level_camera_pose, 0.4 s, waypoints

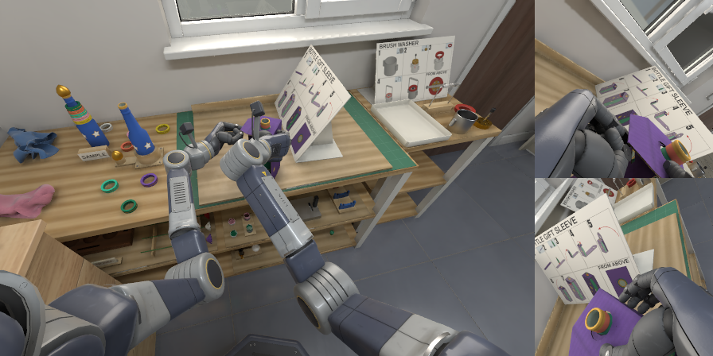R 3 434 547, -27 38 88, 95 26 17, 57, tips 18 10 124, 21 82 126, 4 82 125, -12 81 121, -27 79 109. L -61 457 588, 97 9 22, 22 0 -98, 0, tips 21 -44 80, 17 -49 125, 6 -44 74, -10 -40 66, -22 -39 60. Base. Head 7 49. Camera 1393, 0 76 65, 100 0 0
R501608387473538588595526517057t500500500i500500500m500500500r500500500l500500500 L485614397597509522522500402000t500500500i500500500m500500500r500500500l500500500 B500500500 E500500

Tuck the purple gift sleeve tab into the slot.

R501609387473539588595526517055t497502501m500499500r500501500l500501500 L485613397597509522522500402000i500503499
